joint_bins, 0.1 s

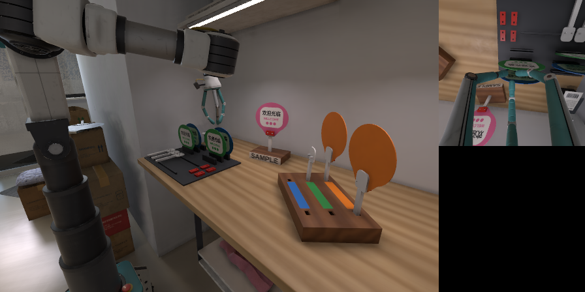R joints 78 28 -79 101 75 -101 9, 594 -76 1027, 6 -8 -99, 47 88 -4, 20, tips 0 -17 199, 14 8 199, -14 8 199. Torso joints 453. Base. Camera 5 -786 1209, 61 73 -31, 76 -65 -4

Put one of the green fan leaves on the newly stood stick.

126 128 128 128 127 130 130 29 128 128 128 128 128 128 128 128 128 128 128 128 128
